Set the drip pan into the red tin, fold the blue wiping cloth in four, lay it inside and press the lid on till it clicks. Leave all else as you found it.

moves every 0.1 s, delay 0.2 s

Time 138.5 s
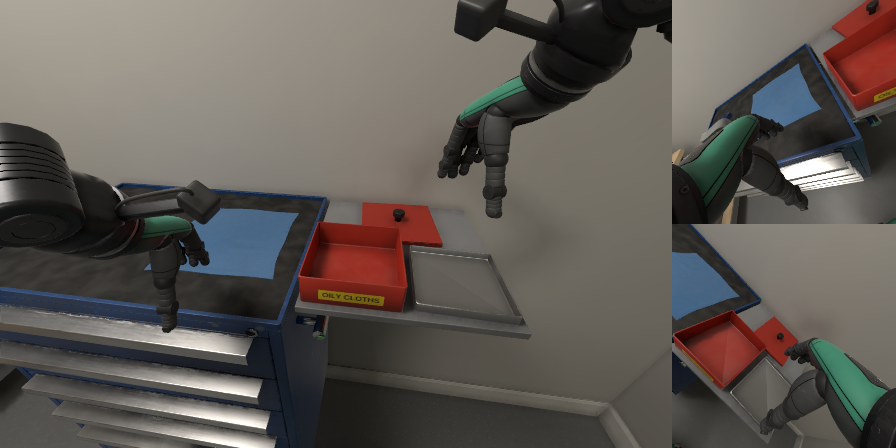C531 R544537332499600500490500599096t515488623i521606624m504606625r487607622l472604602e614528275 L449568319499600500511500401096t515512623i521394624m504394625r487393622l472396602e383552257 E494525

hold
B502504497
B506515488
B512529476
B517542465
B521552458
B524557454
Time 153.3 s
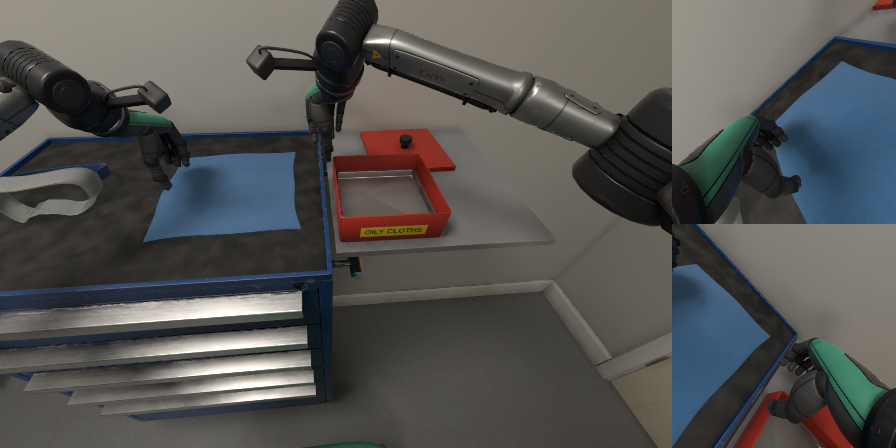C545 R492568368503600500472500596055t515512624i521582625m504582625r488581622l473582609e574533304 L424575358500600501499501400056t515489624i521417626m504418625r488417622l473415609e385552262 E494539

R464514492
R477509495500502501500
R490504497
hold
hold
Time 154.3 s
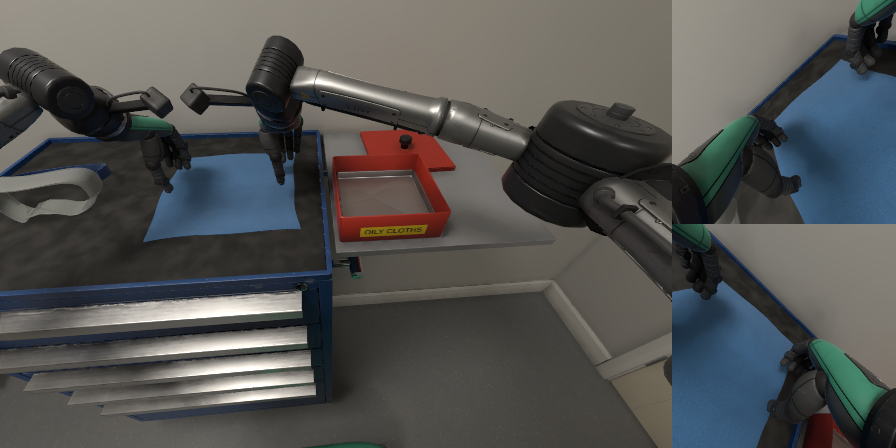C545 R474578364500600501476499597056t515511624i521582625m504582625r488583622l473585609e558537307 L424578358500600501499501400056t515489624i521417626m504418625r488417622l473415609e385553261 E494539

R500514500 L499513500
R500508500 L500508500
R500505500 L500505499
hold
hold
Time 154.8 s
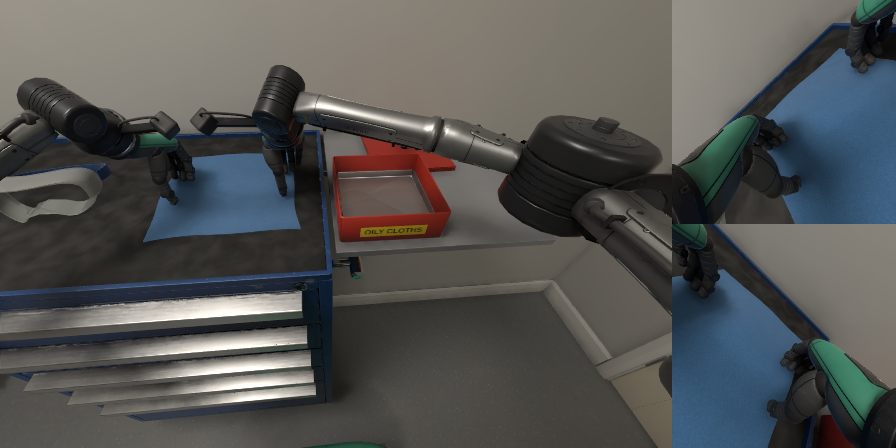C545 R474585365500600501477499597056t515511624i521582625m504582625r488583622l473585609e558539307 L423584358500600501499501400056t515489624i521417626m504418625r488417622l473415609e385555260 E494539

hold
R500501500
Lt500501500
R500502500
R500503500
hold
Lt499501500
Rt500500501
Rm501501501
Rt501500501
hold
L500502501
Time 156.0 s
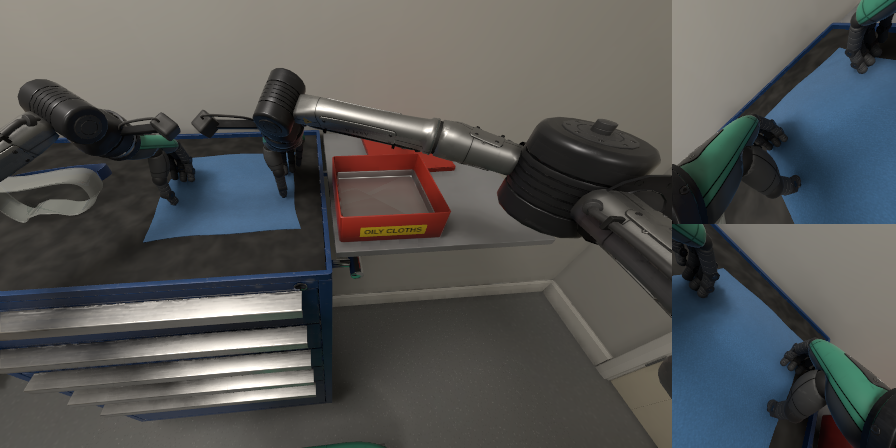C545 R474585365500600501477499597056t515511625i521582625m505582626r488583622l473585609e558540307 L423584358500600501499501400056t515488624i521417626m504418625r488417622l473415609e385555260 E494539

L500503501t500502500
Rm500501500
R500504500 Lt500501500
Rt500504500i500495500m499495500r500495500l500495500 Lt500495500i500505500m500505500r500505500l500505500
hold
Ri500495500m500495500r500495500 Li500505500m500505500r500505500l500505500
Rt500504500i500495500m500495500r500495500l500495500 Lt500495500i500505500m500505500r500505500l500505500
R500504501501500500500i500495500m500495500r500495500l500495500 Li500506500m500505500r500505500l500505500
Rt500504500i500495500m500495500r500495500l500495500 Lt501496500i500506500m500505500r500505500l500505500
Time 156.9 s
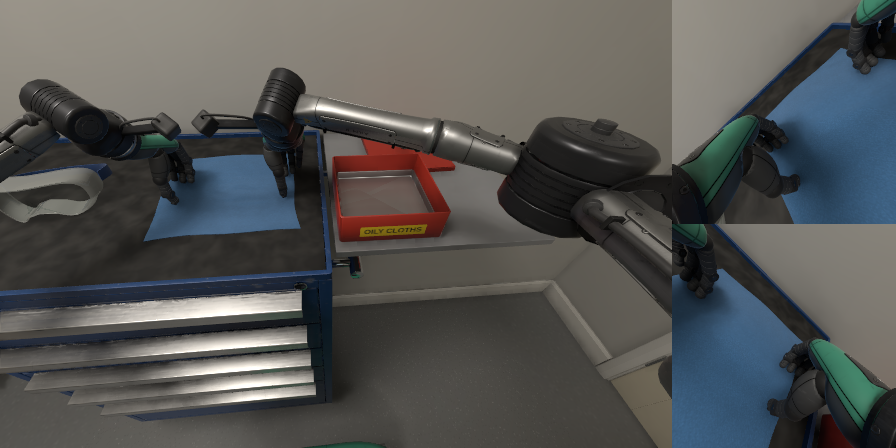C545 R474585365500600501476499597050t515513625i521577625m504578625r488578622l473580609e558540307 L423584359500600501499501400049t515487624i521422626m504423625r488422622l473420609e385555260 E494539

Rt500505500i500495500m500495500r500495500l500495500 Lt501495500i500506500m500505500r500505500l500505500
Rt501506500i500495500m500495500r500495500l500495500 Li500506500m500505500r500505500l500505500
Ri500495500m500495500r500495500l500495500 Lt500495500i500506500m500505500r500505500l500505500
Rt501507500i500495500m500495500r500494500l500495500 Lt500495500i500507500m500505500r500505500l500505500
Rt501507499i500495500m500495500r500494500l500495500 Lt500495500i500507500m500505500r500505500l500505500
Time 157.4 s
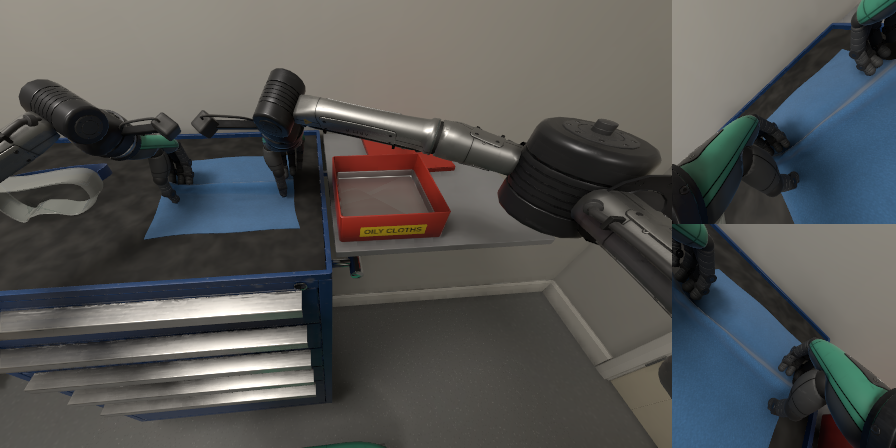C545 R474585365500600501476499597041t514514625i521570625m504571625r488571622l472572609e558540307 L423584359500600501499501400037t515483624i521430626m504430625r488430622l473428609e385555260 E494539

Rt500508499i500495500m500495500r500494500l500495500 Lt500495500i500507500m500505500r500505500l500505500
Rt500508500i500495500m500495500r500494500l500495500 Lt500495500i500507500m500505500r500505500l500505500
Ri500495500m500495500r500494500l500495500 Lt500495500i500507499m500505500r500505500l500505500
Rt500505500i500495500m500495500r500494500l500495500 Lt500494500i500507499m500505500r500505500l500505500
Rt501507500i500495500m500495500r500494500l500495500 Lt501494500i500507500m500505500r500505500l500505500
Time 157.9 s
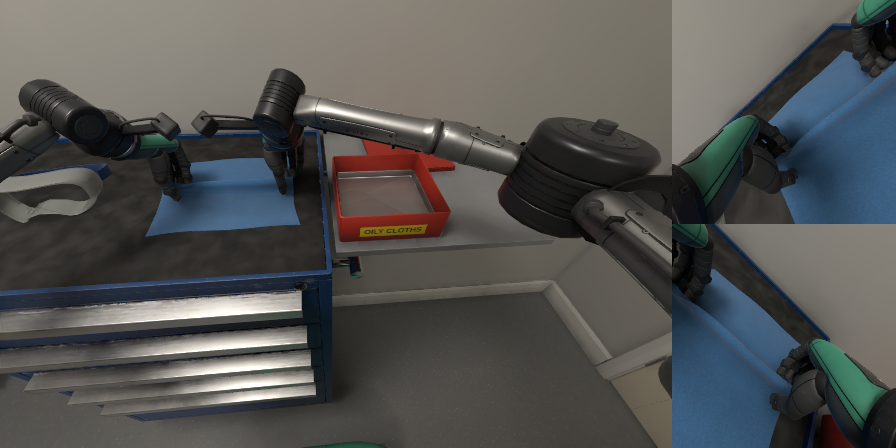C545 R473585365500600501476499597025t514522625i521561625m504562625r488561622l472564609e558540307 L423584359500600501499501400021t514476624i521441626m504439625r488438622l472436609e385555260 E494539

Rt501508500i500495500m500495500r500494500l500494500 Lt501494500i500505500m500505500r500505500l500505500
Rt501507500i500495500m500495500r500494500l500494500 Lt500493500i500506499m500505500r500505500l500505500
Rt500508500i500495500m500495500r500494500l501494500 Lt500494500i500506498m500505500r500505500l500505500
Rt500508500i500494500m500494500r500494499l501494500 Lt500493500m500505500r500505500l500505500
Rt500508499i500494499m500494499l500495500 Lt500493500m500505500r500506500l500506500
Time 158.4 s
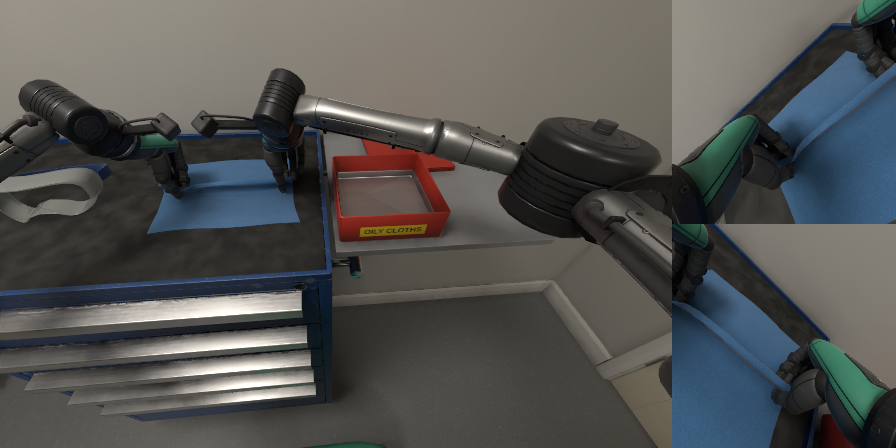C545 R473585365500600501476499597011t515529625i521554626m504555626r488552622l472555609e558540307 L423584359500600501499501400006t515469625i521450625m504446626r488446622l472444609e385555260 E494539

Rt500509500i500495499m500494500 Lt500492500m500505500r500505500
Rt500508499 Lt500490499
Rt501508499 Lt501491498i500501500m500501499
Rt501509498i500496499m500497499 Lt502484495i499506498m500504498
Rt502515495i499492497m500496498 Lt502479492i498510496m500506497
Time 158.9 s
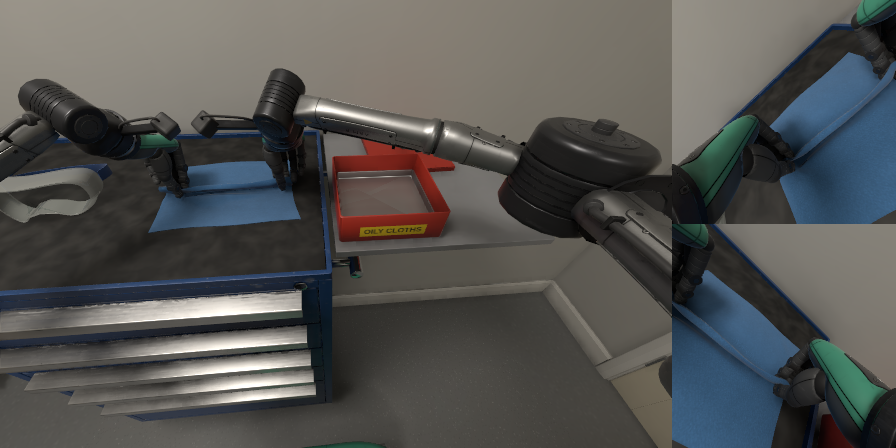C545 R473585365499600501476498597000t514535626i521549625m504548626r488547621l472550609e558540307 L423584359500600501499501400000t514466626i521451625m504452626r488452622l472451609e385555261 E494539

Rt502522492i498489495m501494496 Lt503477491i498511495
Rt502522492i498488495m501494497 Lt503478492
L499504500
hold
hold
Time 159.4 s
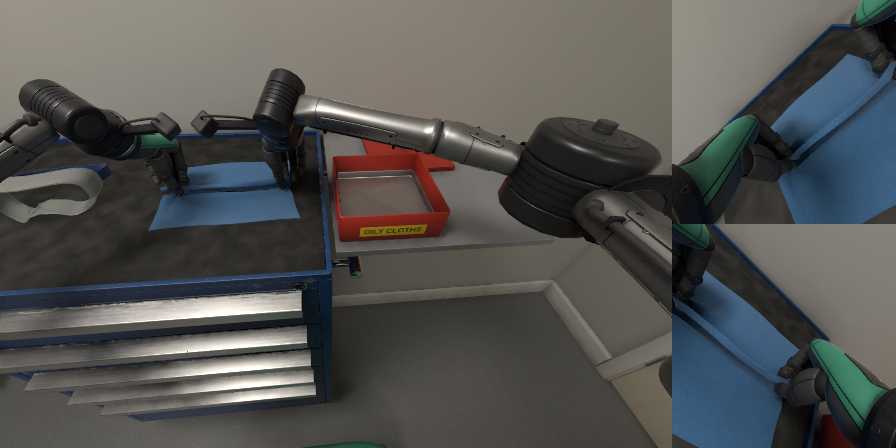C545 R473585365499600502476498597000t514537625i521549625m504547626r488547621l472549609e558540307 L424584359500600502499502400000t513463625i520450625m503453625r488453622l472451609e385555260 E494539

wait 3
R500504501 L499503500
R500503501 L499502500
R499499500 L500499501e499496501
R498494500 L501493501
R498486500 L502486500
R498478500 L503479500
R499478499 L502478499
R499483499 L501482500
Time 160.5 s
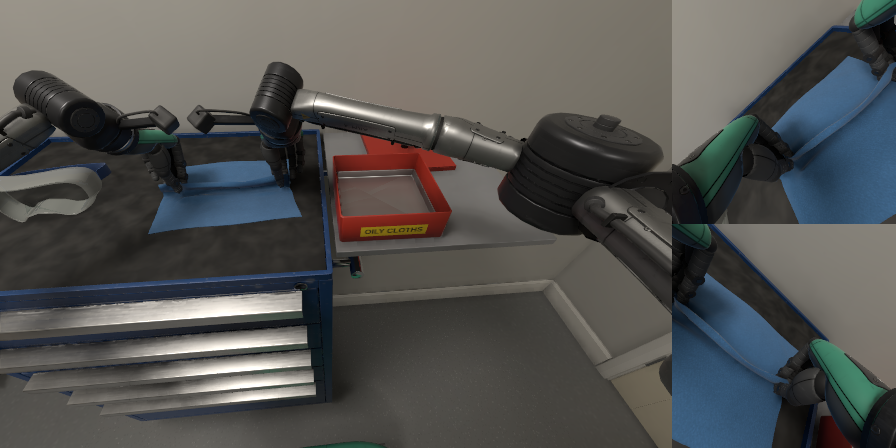C545 R473581364500600501477499597000t515537625i521549625m504547626r488547621l472549609e558537307 L424580358500600501499501400000t513463625i520450625m503453626r488453622l472451609e385553261 E494539

R499491499 L501490500
R499496500
hold
hold
hold
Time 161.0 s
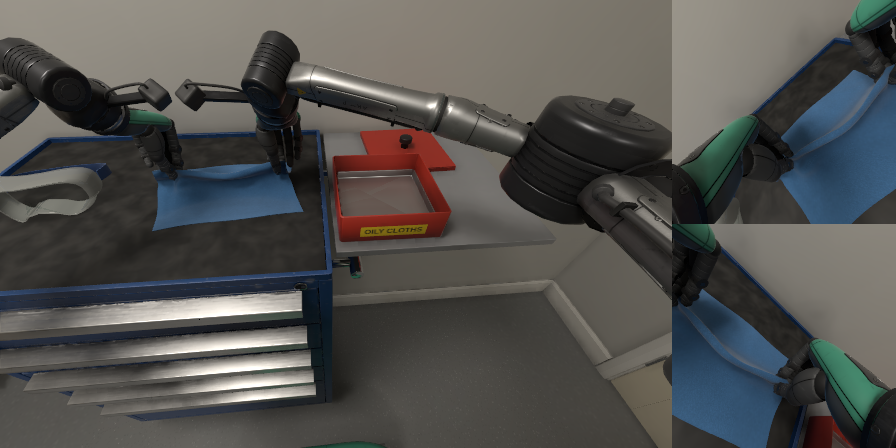C545 R472575364500600502477498597000t515537625i521549625m504547626r488547621l472549609e557535307 L425574358500600501499501400000t513463625i520450625m503453626r488453622l472451609e385551262 E494539

R500494504501500500500 L500494504501500500500
R499487509502500501500 L499488509503500500500
R498477517505500502500 L498477517506500500500
R498470523507500502500 L497470523507500500500
R497466527509500502500 L497465527509500500500
R497468527509500502500 L497468528509500500500
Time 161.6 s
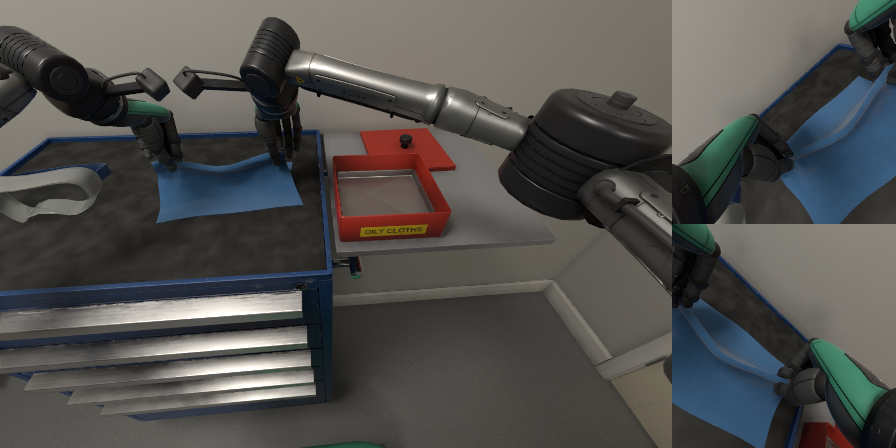C545 R472569369498600506477494597000t515537625i521549625m504547626r488547621l472549609e555532307 L424568363500600506499506400000t513463625i520450625m503453626r488453622l472451609e388550266 E494539

R497477523509500502500 L497477524509500500500
R498488516508500502500 L498488516509499500500
R500504502507500502500 L499503502508499500500
R502515489507500502500 L501515487507500500500
R504522476507500502500 L502522475506500500500e479509469
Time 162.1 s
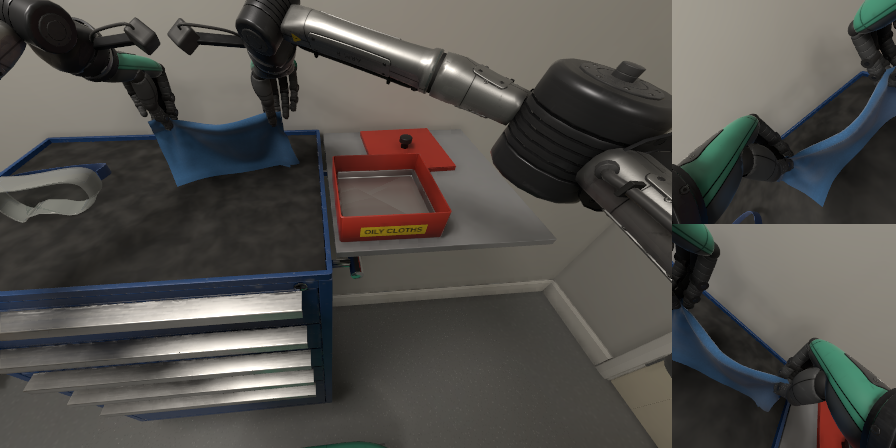C545 R470558381495598520477479595000t515537625i521549625m504547626r488547621l472549609e553529306 L423557375500598521500521402000t513462625i520450625m503453626r488453622l472451609e390549269 E494539

R504523469506500501500 L503524468506500500500
R505525466506500501500 L504526466506500500500
R504525466506500501500 L504526465506500500500
R504526467507500502500 L504526466507500500500
R504525468507500502500i499489495m501495497r500501500 L504525467507500500500
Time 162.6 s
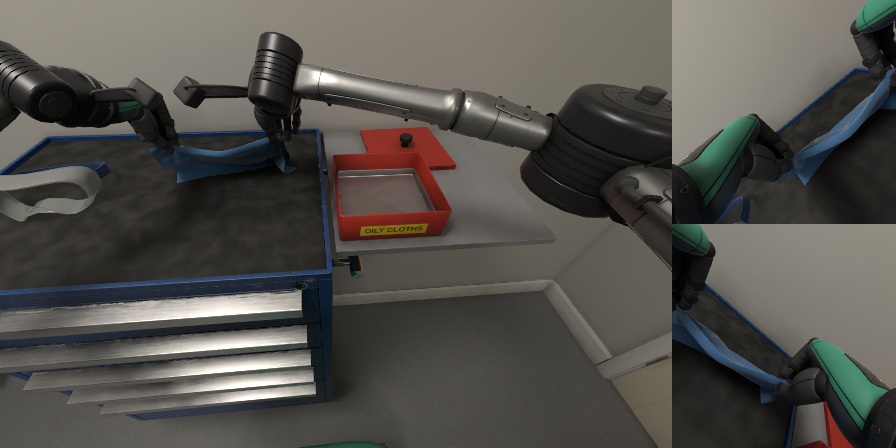C545 R472568368492595531477468592000t514537625i521549625m504547626r488547621l472549609e564535306 L424568362499595532500532405000t513462625i520450625m503453626r488453622l472451609e380552252 E494539

R504523470507501502500t502514495i500495498m500501498r499505501l499504500 L504523469507500499500t503487495i501505498m501499499r499495500l499495501
R503520474507500502500t501500498i500508500m500512499r500511501l499512501 L503521473507500499500t502501498i501490501m501490499r500490500l499488501
R502516480507500501500t500490499i500516501m500517500r499522502l500518500 L502516479506501500500t501511499i501484500m501485500r499481500l500482500
R502511486505500501500t500486500i499517501m500514500r500518501 L502511486505501500500t501514500i500483500m500481501r500486500
R501505493i500513499m500511500r500510499l501507499e500497500 L501505493m500487500r501492499l501493499
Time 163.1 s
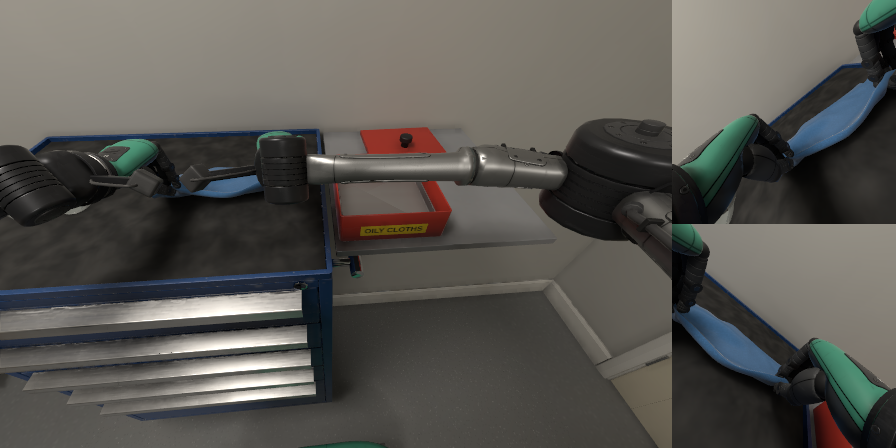C545 R474580353489590542479456587000t515538624i521553626m504554625r487554622l471557610e569541305 L426579347500590544500544410000t515461623i521446626m504447625r487446622l471443610e374548235 E494539

R501502498501500500500t500495500i500505499r501503499l501505500e500492500 L501502497t500505501i500496500m500494500r501495500l501495499
R500498499e499491501 L500499499
R500497499 L500497499
R501493498498500499500 L499492499498500500500
R501487498496500499500 L500486499496500500500
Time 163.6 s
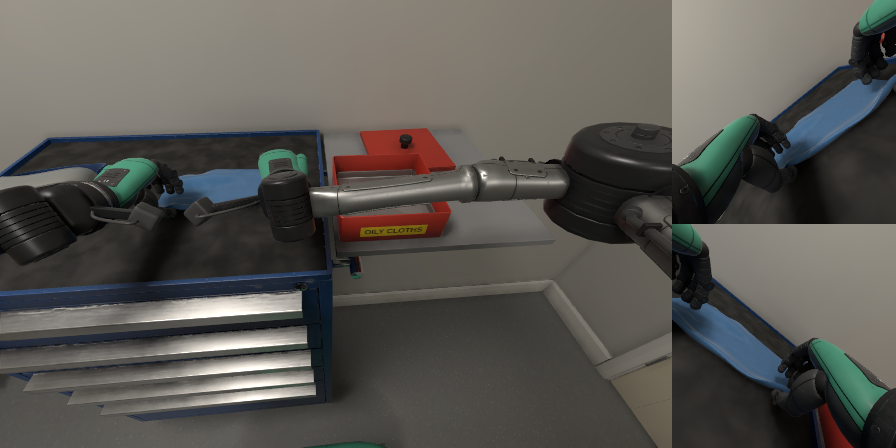C545 R474582351489588546479453586028t515526624i521568625m504568625r488569622l472570610e570539305 L426581345500588547499547412028t515475625i521432626m504432625r488432622l473430609e373547233 E494539

R504479499493501498500 L501480498494501500500
R507474501491501498500t500497500i500503500m500503500r500503500l500504500 L501475499492504501500t500501500i500498500m500498500r500498500l500498500
R516473509490503498500t500491500i500509500m500509500r500509500l500509500 L502475505491509502500t500507500i500493500m500493500r500492500l500493500
R524474517490504499500t500489500i500511500m500511500r500511500l500511499 L503478511491514502500t500512500i500488500m500487500r500489500l500487500
R532476524490505499500i500508500 L504481516491518502500t500513500i500488500m500488500r500489500l500490500
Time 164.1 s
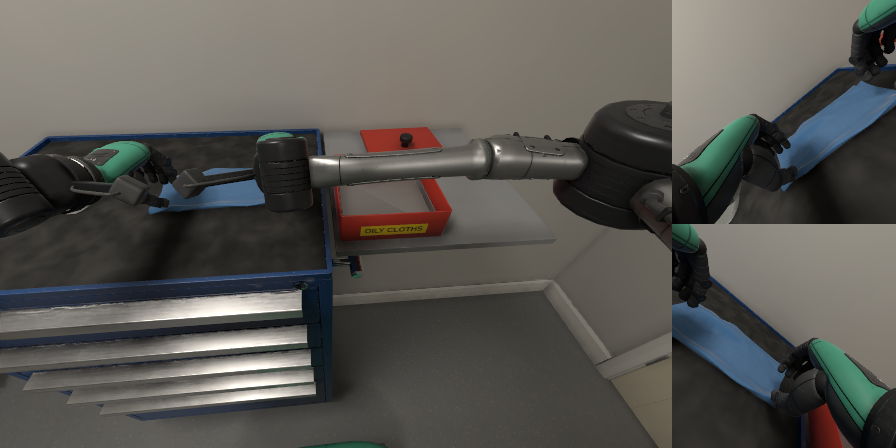C545 R476574350491592538479461589029t515525624i521569625m504569625r488569622l473571610e571535305 L426574344501592540497540408028t515475625i521432626m504432625r488432622l473429609e373545234 E494539

R535477527490505498500 L504481518492520503500r500492500
R536477528490506498500l500501500 L505482518492521503500l500497500
R536477527491506498500 L505482518493520503500
R535478526491506499500 L505483518493520502500e515499535
R532480524492505499500 L504485516493518502500
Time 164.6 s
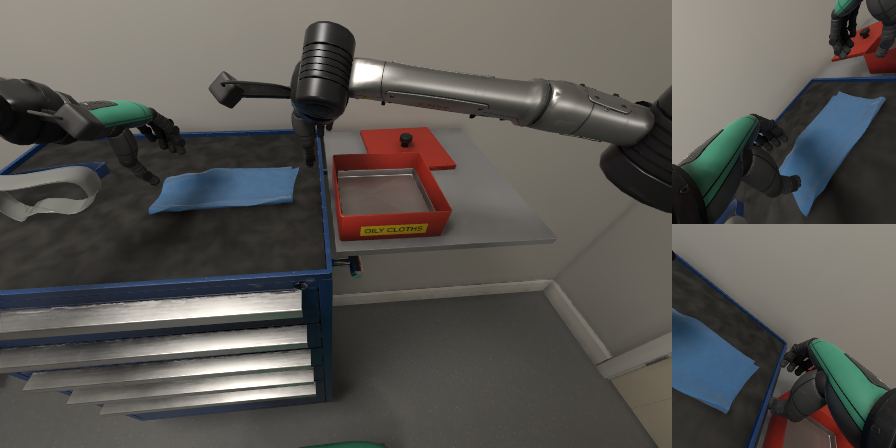C545 R492561362496598521487479597050t515515624i521579625m504579625r488580622l472582609e579527302 L429563351506597522465523409056t515489625i521418626m504418626r488418622l472416609e378548250 E494539

R524484518494503499500 L503488512495514502500
R516490511496502499500 L502493507497509502500
L501496503499504501500
R502498501
hold
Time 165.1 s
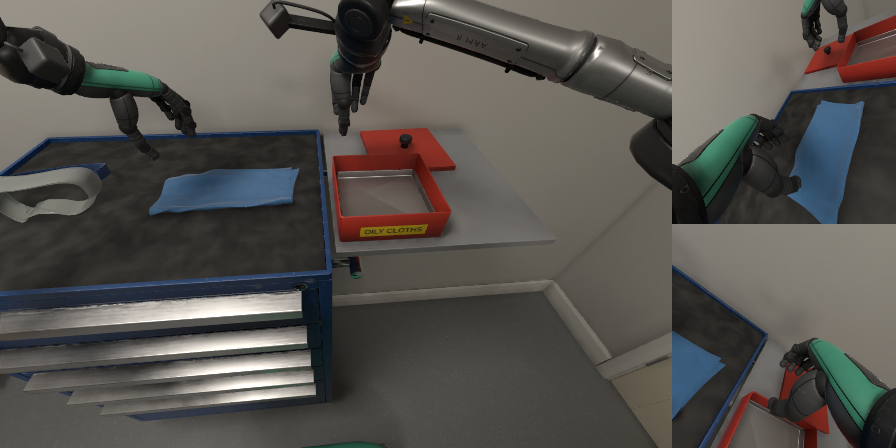C545 R505554371499599511493489599050t515514624i521579625m504579625r488580622l472582609e581524301 L430558357508599511443514419056t515489625i521418626m504418626r488417622l472415609e384547262 E494539

hold
L500500500500500500500
R503501502499501500500 L501501501500502500500
R509502507 L504503501499506501500
R519503515498501500500 L508507501499512502500
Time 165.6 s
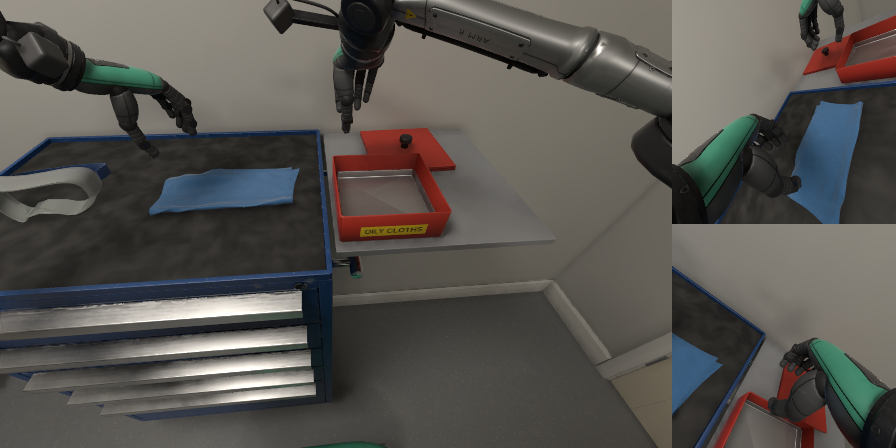C545 R506554372499599510494490599050t515514624i521579625m504579625r488580622l472582609e581524301 L431558357508599511442514420056t515489625i521418626m504418626r488417622l472415609e384547263 E494539

R531505523497502500500 L513511502499518502500
R539507529496503500500 L516515503498523503500
R543508531496503500500 L517516504498525504500
R543508532496503500500 L518516503498526504500
R542508531496503500500 L518517503498526503500
